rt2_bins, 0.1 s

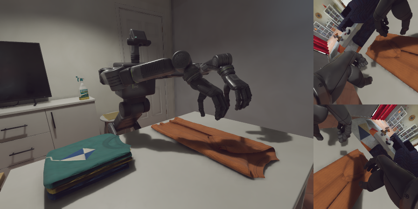R 731 -80 128, 0 0 -100, 96 28 0, 42, tips 15 18 125, 21 75 125, 4 76 125, -13 76 122, -28 78 109. L 731 87 129, 0 0 -100, -91 42 0, 42, tips 15 -18 124, 21 -75 125, 4 -75 125, -13 -76 121, -28 -77 109. Base. Camera 1015 -533 293, -79 58 -22, 60 80 -7

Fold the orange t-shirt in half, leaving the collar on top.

0 129 128 128 128 128 128 142 128 128 128 128 128 128 128 128 128 128 128 128 128 128 128 129 128 128 128 128 128 142 128 128 128 128 128 128 128 128 128 128 128 128 128 128 128 146 123 127
